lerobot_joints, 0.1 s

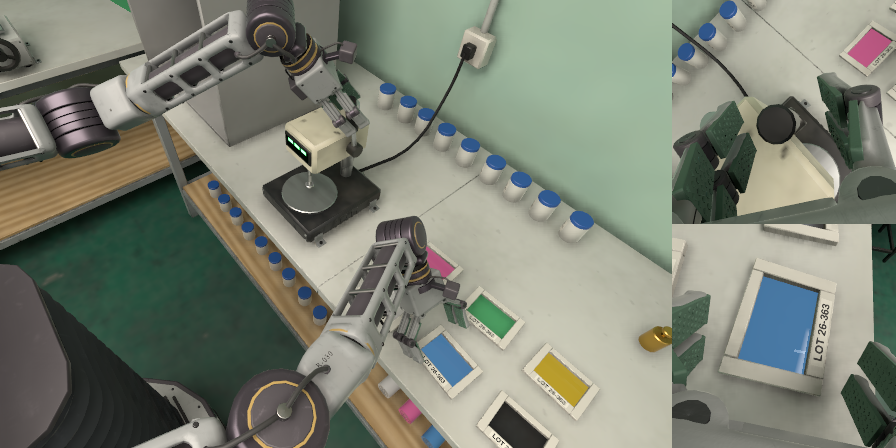R joints 75 18 -89 43 -134 98 122, 732 -355 35, -5 -67 -74, -100 8 -1, 112. L joints 73 9 -42 68 -139 85 8, 806 30 319, 57 -22 -79, -47 -88 -8, 65. Torso joints 385. Camera 360 -425 778, 42 44 -79, 77 -64 5
{"right_j1.pos": 74.6, "right_j2.pos": 18.3, "right_j3.pos": -89.2, "right_j4.pos": 42.9, "right_j5.pos": -133.8, "right_j6.pos": 98.4, "right_j7.pos": 121.7, "right_grip.pos": 100, "left_j1.pos": 72.7, "left_j2.pos": 9.4, "left_j3.pos": -42.3, "left_j4.pos": 68.2, "left_j5.pos": -139.2, "left_j6.pos": 84.8, "left_j7.pos": 8.1, "left_grip.pos": 58, "t1.pos": 384.6}

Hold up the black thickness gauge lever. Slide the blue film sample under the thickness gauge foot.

{"right_j1.pos": 74.1, "right_j2.pos": 17.8, "right_j3.pos": -89.3, "right_j4.pos": 41.7, "right_j5.pos": -134.0, "right_j6.pos": 97.3, "right_j7.pos": 121.6, "right_grip.pos": 100, "left_j1.pos": 72.6, "left_j2.pos": 8.8, "left_j3.pos": -42.8, "left_j4.pos": 66.5, "left_j5.pos": -139.6, "left_j6.pos": 83.1, "left_j7.pos": 7.7, "left_grip.pos": 58, "t1.pos": 384.7}
